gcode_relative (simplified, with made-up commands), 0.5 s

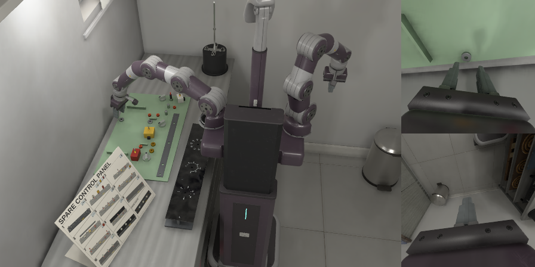R 286 -330 1139, 20 0 -98, 0 100 0, 0. L 259 735 889, 8 23 -97, -95 32 0, 42. Base. Camera -1288 -27 2309, 71 14 -69, 17 -98 -3

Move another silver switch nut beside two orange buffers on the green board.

T2 G91 G1 X6.0 Y-1.6 Z-26.9
